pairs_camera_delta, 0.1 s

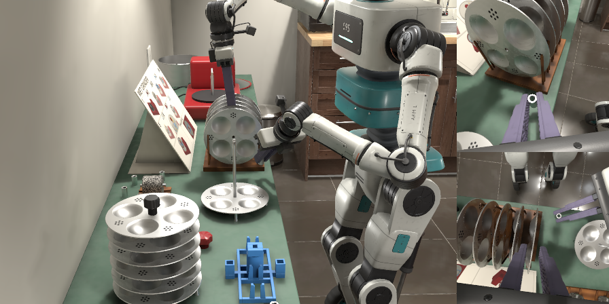R 8 -156 1630, 13 92 37, -1 38 -93, 24. L 99 16 1617, -31 42 86, 89 -19 41, 15. Base. Camera 1495, -2 -93 -38

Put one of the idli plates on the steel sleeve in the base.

R: position x=+0 y=+0 z=+0 | L: position x=-17 y=-32 z=-42 rotation rx=+0.6 ry=-3.6 rz=-1.8 grip=-14
